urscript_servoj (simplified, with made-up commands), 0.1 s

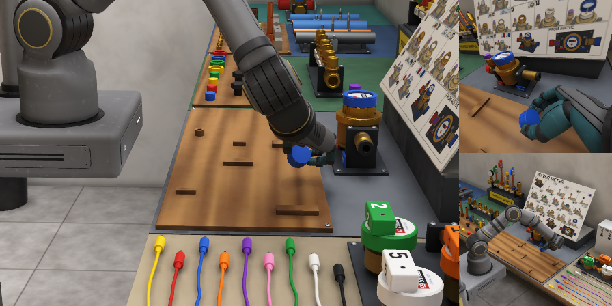R joints 21 48 -24 89 66 76 -56, 468 -132 877, -27 72 -64, 94 7 -32, 26, tips 13 20 104, 20 57 105, 5 58 105. Torso joints 532. Base. Camera 389 -1261 1264, -3 95 -32, 100 3 0
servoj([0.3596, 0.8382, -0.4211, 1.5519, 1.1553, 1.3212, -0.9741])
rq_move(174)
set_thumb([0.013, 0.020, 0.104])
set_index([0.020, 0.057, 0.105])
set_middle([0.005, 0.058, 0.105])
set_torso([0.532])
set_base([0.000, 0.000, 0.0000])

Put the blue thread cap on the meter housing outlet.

servoj([0.4180, 0.9886, -0.3875, 1.3332, 1.2056, 1.4233, -0.7156])
rq_move(220)
set_thumb([0.014, 0.038, 0.099])
set_index([0.019, 0.048, 0.103])
set_middle([0.005, 0.049, 0.102])
set_base([0.000, 0.000, -0.0002])
